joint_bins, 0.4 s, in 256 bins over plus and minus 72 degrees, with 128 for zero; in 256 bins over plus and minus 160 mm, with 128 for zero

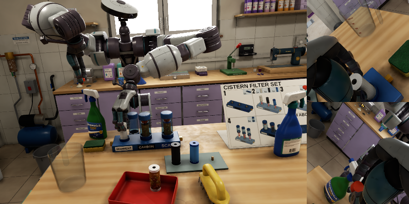R joints 135 25 -119 76 141 -115 -149, 670 -151 354, -9 5 -99, -97 -25 7, 21, tips 21 35 153, 30 76 154, 5 76 154. L joints 115 37 -111 116 49 -59 79, 668 9 111, 0 -1 -100, -96 30 0, 27, tips 21 -34 153, 30 -83 154, 5 -79 154. Torso joints 509. Base. Camera 1613 166 522, -95 0 -31, 2 100 -7

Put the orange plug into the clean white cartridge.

128 128 128 128 128 128 128 13 128 128 128 128 128 128 128 128 128 128 128 128 128 128 129 127 63 127 143 132 128 116 131 128 123 129 128 128 128 128
